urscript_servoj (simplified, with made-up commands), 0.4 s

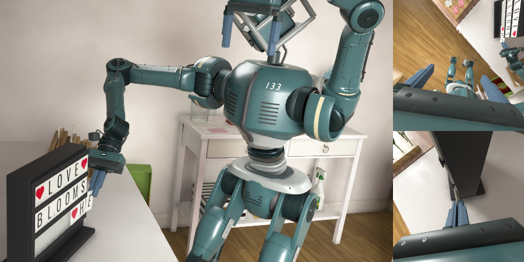R joints 90 63 -115 112 -134 33 -130, 522 -238 97, 61 28 -74, 41 -91 0, 2. L joints 160 13 -132 68 -24 106 -143, 399 121 556, 0 0 -100, 0 -100 0, 110. Torso joints 386. Base. Camera 1288 646 637, -78 -56 -28, -61 79 11
right: servoj([1.5699, 1.1004, -2.0063, 1.9564, -2.3384, 0.5719, -2.2687])
right: rq_move(250)
left: servoj([2.7904, 0.2276, -2.3123, 1.1801, -0.4257, 1.8517, -2.4947])
left: rq_move(0)
set_torso([0.386])
set_base([0.000, 0.000, 0.0000])

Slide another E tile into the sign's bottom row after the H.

right: servoj([1.5909, 1.0650, -2.0284, 1.9214, -2.2833, 0.5794, -2.2925])
right: rq_move(255)
